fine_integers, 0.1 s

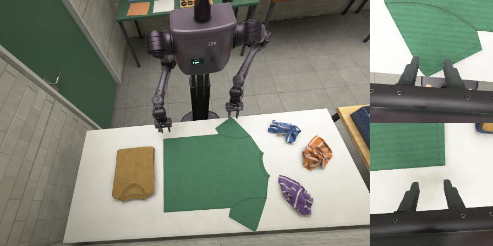R 278 -285 893, 14 0 -99, 0 -100 0, 42. L 222 205 890, 34 0 -94, 0 -100 0, 42. Base. Camera 805 -90 2014, -45 -4 -89, 7 99 -9
27820,-28504,89267,31296,-3,2196,4195,22232,20537,89036,30935,-10,5427,4199,0,0,0

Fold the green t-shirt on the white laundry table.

27990,-28602,89294,31281,-7,2635,4195,22065,20458,89128,30896,-7,5617,4199,-17,-10,0
